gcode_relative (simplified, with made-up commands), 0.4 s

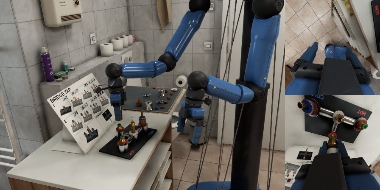R 634 -115 1029, 0 0 -100, 46 89 0, 33. L 464 215 1031, 20 0 -98, 0 -100 0, 94. Base. Camera 1003 980 1564, -39 -85 -36, -90 44 -7

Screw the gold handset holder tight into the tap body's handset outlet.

T1 G91 G1 X0.8 Y-0.3 Z-29.5 A-0.3 B-0.4 C0.0 S21.5
